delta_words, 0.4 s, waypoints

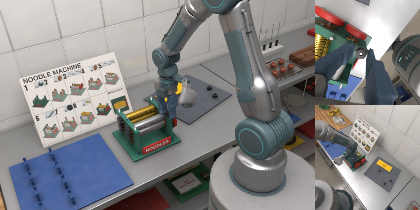R 13 785 1053, 5 100 -6, 70 -8 -71, 34. Base. Camera 928, -3 57 82, 100 5 0

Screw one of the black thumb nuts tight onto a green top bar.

R right 1 away 5 ccw 17 close 34 B500500500
